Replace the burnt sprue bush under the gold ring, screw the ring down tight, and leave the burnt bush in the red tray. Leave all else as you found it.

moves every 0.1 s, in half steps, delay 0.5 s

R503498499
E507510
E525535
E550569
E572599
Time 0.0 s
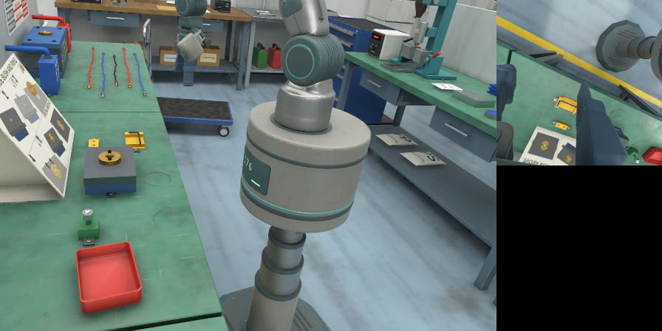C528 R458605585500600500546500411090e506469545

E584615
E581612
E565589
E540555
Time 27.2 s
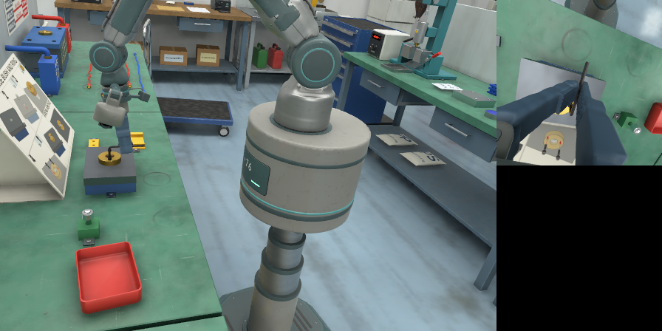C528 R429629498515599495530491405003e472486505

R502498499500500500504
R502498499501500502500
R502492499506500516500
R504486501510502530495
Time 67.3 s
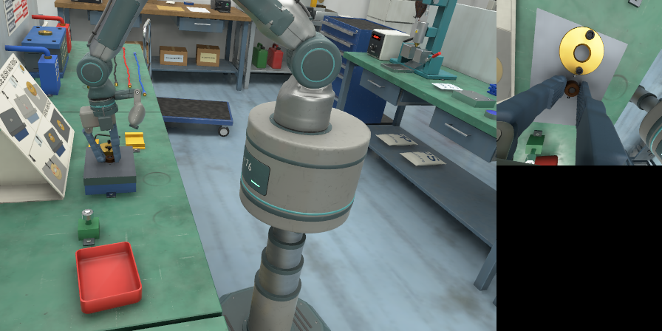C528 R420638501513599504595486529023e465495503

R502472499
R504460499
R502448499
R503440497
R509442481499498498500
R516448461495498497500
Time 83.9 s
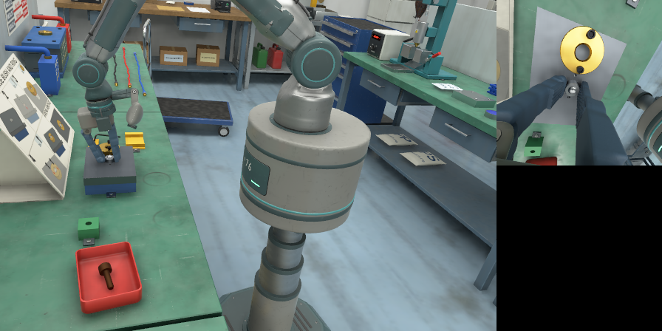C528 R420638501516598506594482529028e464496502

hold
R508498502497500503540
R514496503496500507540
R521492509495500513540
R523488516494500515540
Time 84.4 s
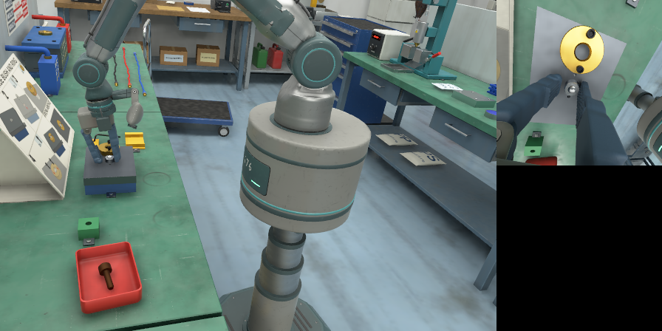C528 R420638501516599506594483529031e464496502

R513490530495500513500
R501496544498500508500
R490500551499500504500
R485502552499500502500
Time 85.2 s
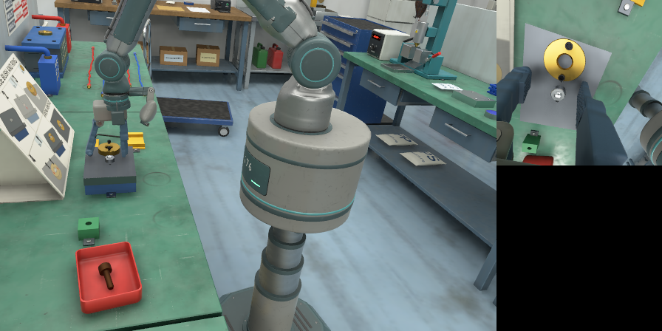C528 R422637510504600501595496530074e468491509

R501500498
hold
hold
R502496499500500500460
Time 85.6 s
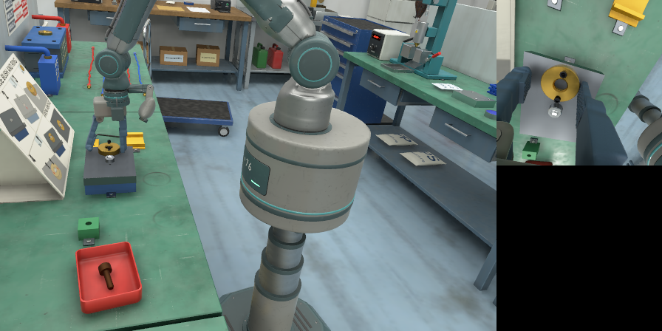C528 R420638516503600500595497530072e467492514

R502496499500500500460
R502498499502500501460
R502498501502500501490
R502498499500500500490
R502498499500500500490
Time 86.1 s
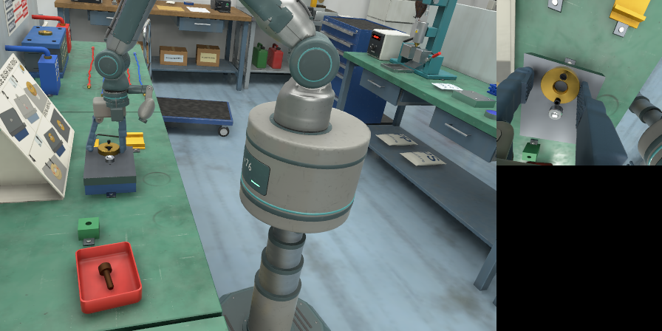C528 R419638516503600500595497530067e467492514

hold
hold
hold
hold
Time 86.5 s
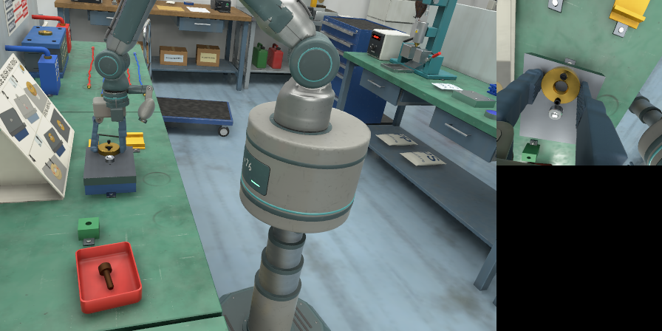C528 R419638516503600501595497530059e467492513

R502488501
R502478499
R505468491
R509468482
R514476467
R518490451
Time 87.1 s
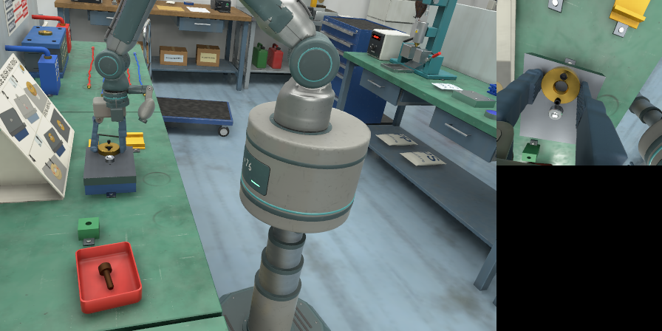C528 R419638516503600501595497530059e467492513

R520498445
R519500449
R514500467
R509500484
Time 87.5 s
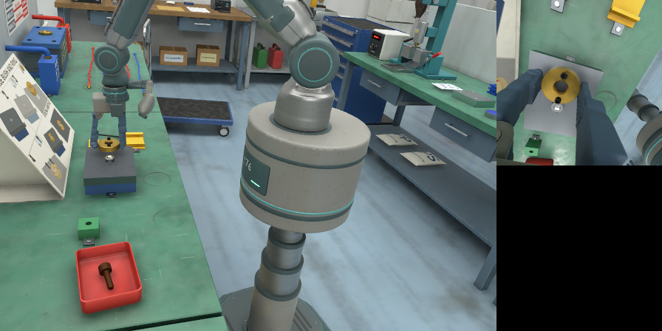C528 R420633514503600501595497530059e470488511

R504498495
hold
hold
hold
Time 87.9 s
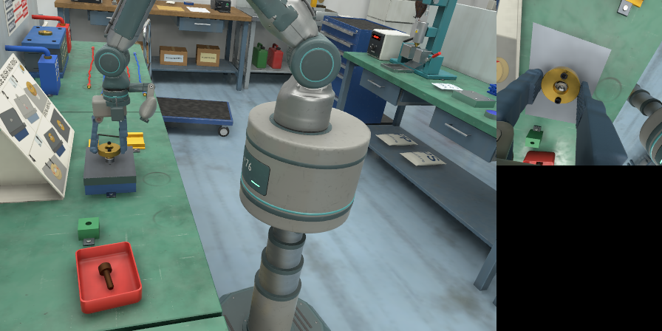C528 R424633503503600502595496530059e471488505

hold
hold
hold
R502498499
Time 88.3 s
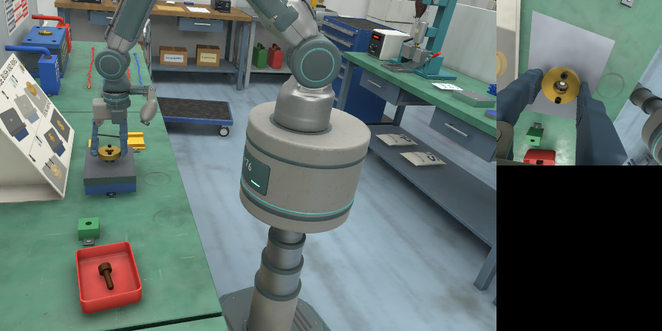C528 R424634502503600501595496530059e471488505

R502498499499502502500
R502502499
R502504501499500502500
R502506501
R502506501
R502508499
R502508499
R502506499
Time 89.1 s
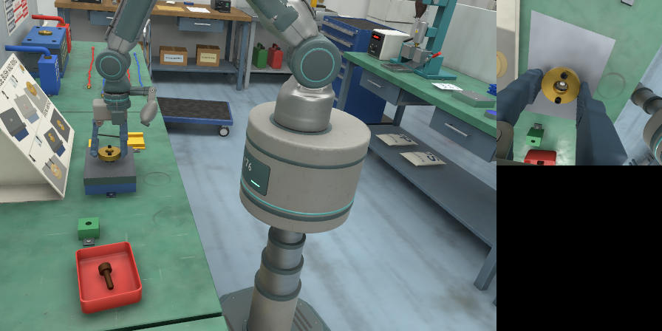C528 R424635502503600501596497529059e470488505

R502504499500500500511
hold
hold
hold
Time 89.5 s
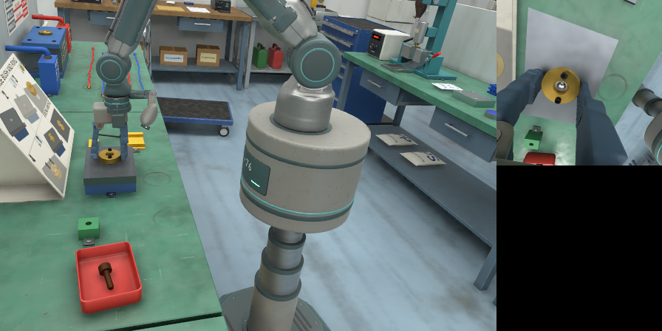C528 R424637502503600501596497529059e469490505

hold
hold
hold
hold
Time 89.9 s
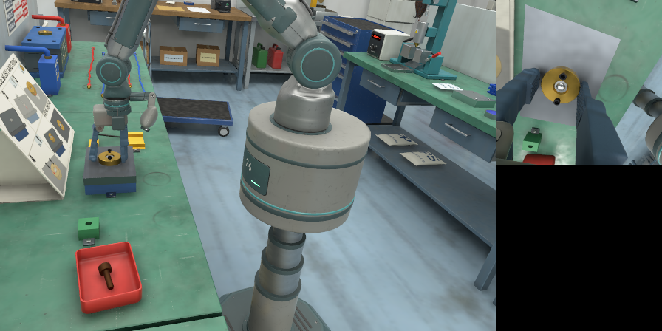C528 R424638502503600501596497529070e468491505

R502490501
R504478501
R499462510499506502500
R495454524498514501460
R480454549498528501460
R467464574498540501460
R453482597495552503460
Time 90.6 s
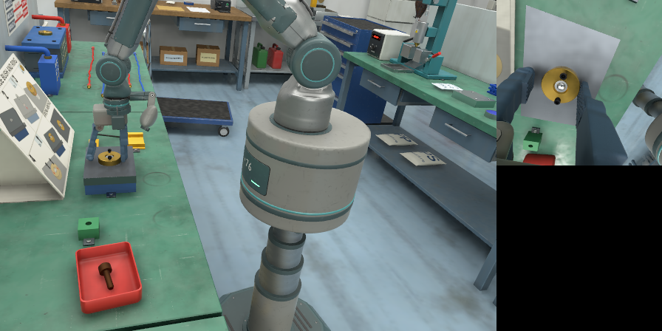C528 R424637502503600501596497529070e468490505

R448500609494560503467
R447512613494564502500
R449520608496560502500
R454526598497554505500
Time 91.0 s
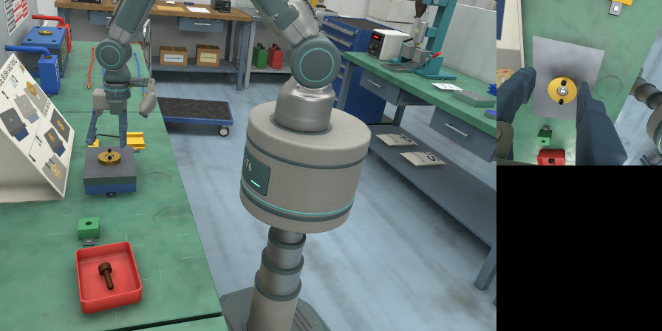C528 R420628512502600499599499512049e473485512

R458528588497548505500
R465530574499542503500
R472530561499536503500
R477530548499528503500
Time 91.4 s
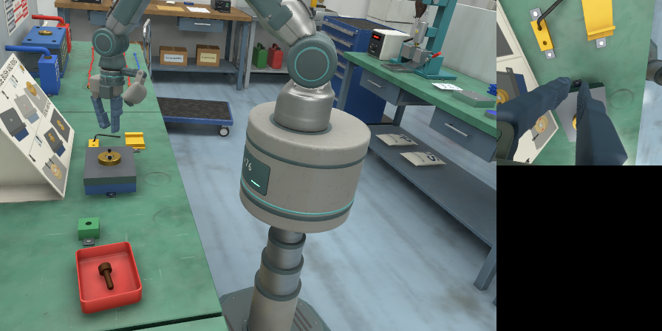C528 R409630534499600494595499469016e469492526

R482526540500522503500
R487524529500516503500
R490522522500514503500
R495516515
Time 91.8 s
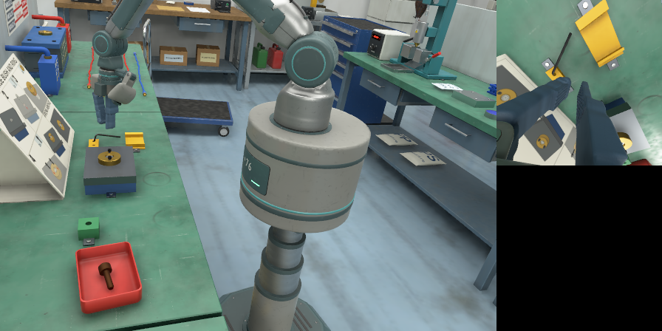C528 R401636549496600492583499444016e465499535

R497508508501506501500
R500502503
hold
hold
